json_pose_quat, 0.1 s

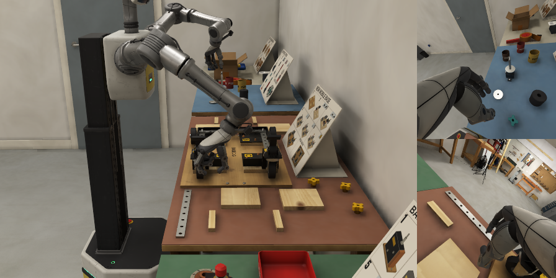R 415 -653 917, 1 0 -100, -97 -25 -1, 20, tips 15 25 122, 18 76 124, 7 47 80, -11 43 71. L 431 481 1074, 28 4 -96, 62 -77 14, 36, tips 14 -24 134, 25 -77 135, 6 -77 135, -11 -77 131. Base. Camera 451 -2018 1508, -3 94 -33, 100 3 -2
{"right": {"position": [0.415, -0.653, 0.917], "rotation": [0.003, -0.792, 0.611, -0.003], "gripper": 0.020, "thumb": [0.015, 0.025, 0.122], "index": [0.018, 0.076, 0.124], "middle": [0.007, 0.047, 0.080], "ring": [-0.011, 0.043, 0.071]}, "left": {"position": [0.431, 0.481, 1.074], "rotation": [0.027, 0.931, 0.336, 0.138], "gripper": 0.036, "thumb": [0.014, -0.024, 0.134], "index": [0.025, -0.077, 0.135], "middle": [0.006, -0.077, 0.135], "ring": [-0.011, -0.077, 0.131]}, "base": [0.000, 0.000, 0.000]}

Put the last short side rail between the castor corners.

{"right": {"position": [0.379, -0.694, 0.916], "rotation": [0.003, -0.757, 0.653, -0.003], "thumb": [0.015, 0.024, 0.122], "index": [0.017, 0.076, 0.123], "middle": [0.006, 0.047, 0.081], "ring": [-0.011, 0.043, 0.072]}, "left": {"middle": [0.006, -0.076, 0.135]}}
